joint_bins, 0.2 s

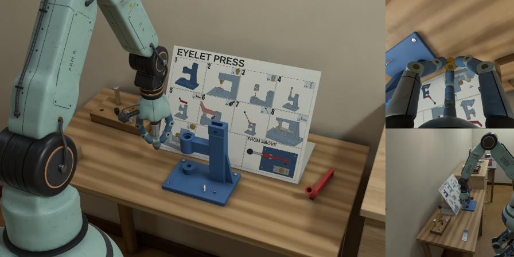R joints 10 25 121 4 26 -36, 391 -70 873, 0 0 -100, 92 39 0, 17, tips 0 -15 147, 15 9 146, -15 9 146. Torso joints 279. Base. Camera -676 -530 1748, 77 26 -59, 29 -96 -4

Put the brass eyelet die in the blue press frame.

135 136 129 133 120 119 4 128 128 128 128 128 128 128 128 128 128 128 128 128
